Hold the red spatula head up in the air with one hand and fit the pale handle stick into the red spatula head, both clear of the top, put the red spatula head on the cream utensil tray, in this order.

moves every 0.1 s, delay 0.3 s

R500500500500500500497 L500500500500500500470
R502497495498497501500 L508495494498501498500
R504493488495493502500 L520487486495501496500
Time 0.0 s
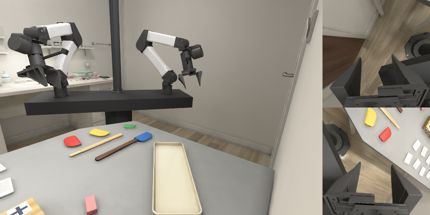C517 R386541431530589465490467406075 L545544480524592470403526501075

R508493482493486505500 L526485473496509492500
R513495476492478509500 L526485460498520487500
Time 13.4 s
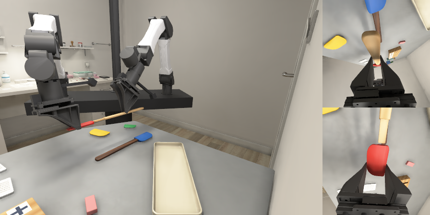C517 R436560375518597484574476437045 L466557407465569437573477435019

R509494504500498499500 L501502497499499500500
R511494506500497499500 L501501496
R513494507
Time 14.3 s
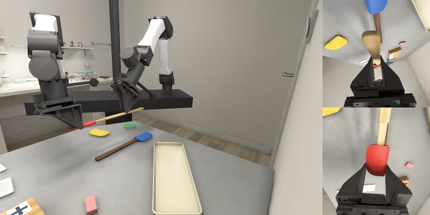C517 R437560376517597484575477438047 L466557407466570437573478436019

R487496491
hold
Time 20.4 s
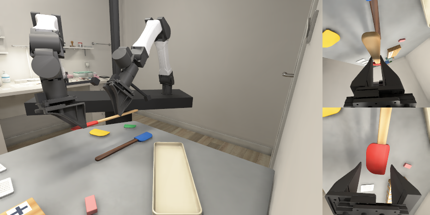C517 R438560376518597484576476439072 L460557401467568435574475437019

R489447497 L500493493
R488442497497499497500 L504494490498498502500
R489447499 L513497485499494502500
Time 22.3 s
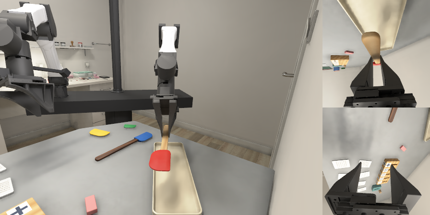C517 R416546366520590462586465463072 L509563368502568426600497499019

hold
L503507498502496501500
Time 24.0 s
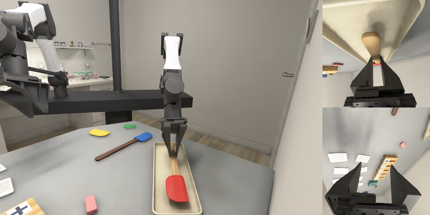C517 R415546364521588458588464469072 L511581367503571430600500505019

L494519501
L495521503501503500500
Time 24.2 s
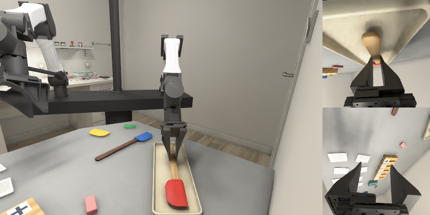C517 R414546364521588458588464469072 L511583367503571430600500505019

L495523506
L495524508503503500500
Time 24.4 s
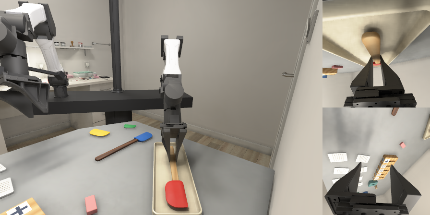C517 R414546364521588458588464469072 L511583366503570429600500505019

L495524509504503500500
L495526510
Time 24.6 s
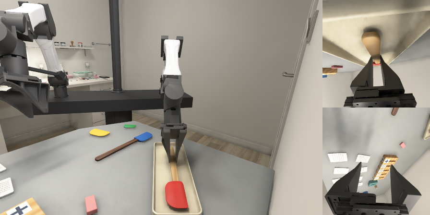C517 R414546364521588458588464469072 L511584366503570429600500505019

L495526511
hold
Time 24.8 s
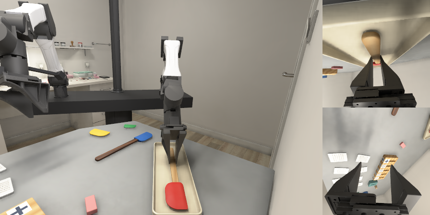C517 R414546364521588458588464469072 L511584366503570428600500505019

hold
L495525511505503500520
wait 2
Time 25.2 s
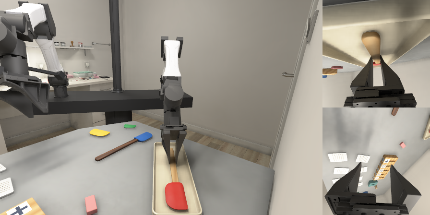C517 R414546364521588458588464469072 L511584366503570428600500504019

hold
L495522511
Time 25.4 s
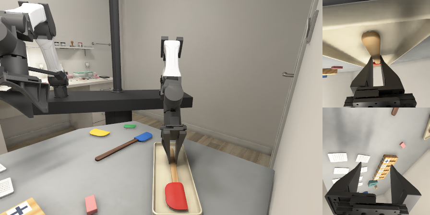C517 R414546364521588458588464469072 L511584366503569428600500505034

L496505510504501501500
L498485510503500500500
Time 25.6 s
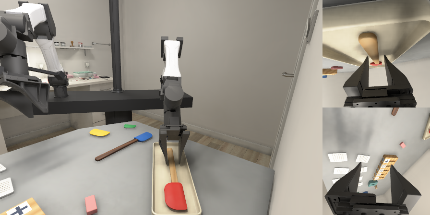C517 R414546364521588458588464469072 L511584366503569428600500505039

L501471512502499500500
L505457516
L512441520501497500500
L520428519498495499500
L525424521497494498500
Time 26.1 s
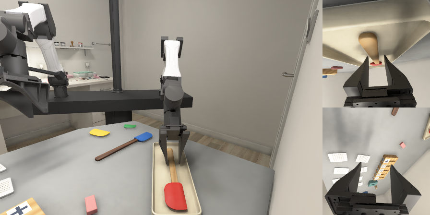C517 R414546364521588458588464469072 L512584367504570429600500505039

L532429525498494498500
L535441529500493498500
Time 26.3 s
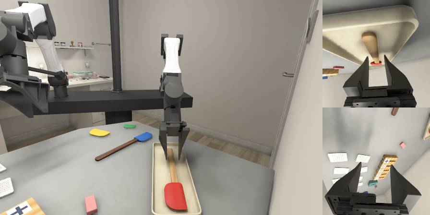C517 R414546364521588458588464469072 L513578370504571430600499505039

L533455531502493498500
L526469529503495498500
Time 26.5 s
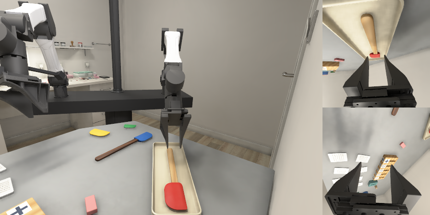C517 R414546364521588458588464469072 L515566371505569428600499507039

L519480525
hold
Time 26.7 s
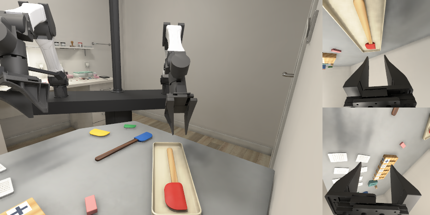C517 R414546364521588458588464469072 L520556373508567426599499510039

L507493515
hold
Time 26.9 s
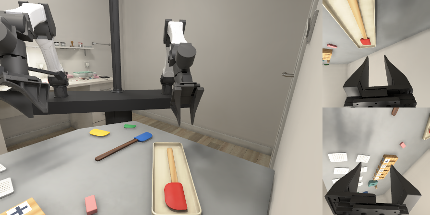C517 R414546364521588458588464469072 L524552376510567426599499513039

hold
hold
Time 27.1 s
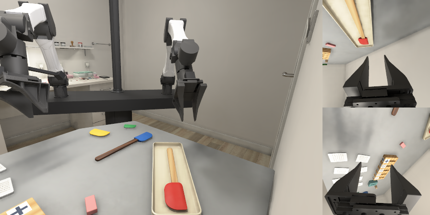C517 R414546364521588458588464469072 L525551378511567427599499514039

hold
hold
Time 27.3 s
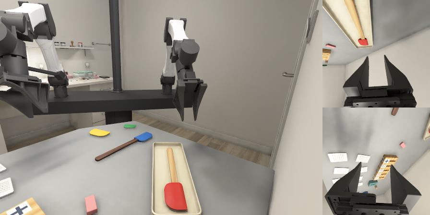C517 R414546364521588458588464469072 L525551379511568428599499514039

hold
hold
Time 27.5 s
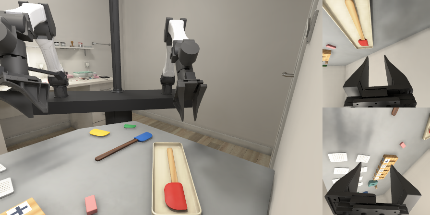C517 R414546364521588458588464469072 L525552379511568428599499514039

hold
hold
